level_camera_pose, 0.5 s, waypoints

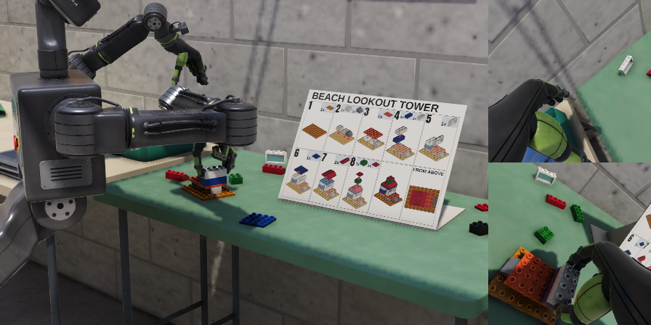R -84 495 1824, 2 100 2, 86 -2 51, 57, tips 15 13 124, 23 85 125, 6 84 125, -10 43 56, -22 42 51. L -162 314 2134, 0 100 0, -72 0 -69, 96, tips 15 12 123, 21 -106 124, 4 -106 125, -13 -107 122, -28 -104 102. Base. Camera 564, 0 25 97, 100 1 0
R479624706502600502586498551057t500500500i500500500m500500500r500500500l500500500 L459579784500600500428500431096t500500500i500500500m500500500r500500500l500500500 B500500500

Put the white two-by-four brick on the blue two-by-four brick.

R479624706500600501586499551042t504542488i499477497m499477494 L460579784500600501428501431096
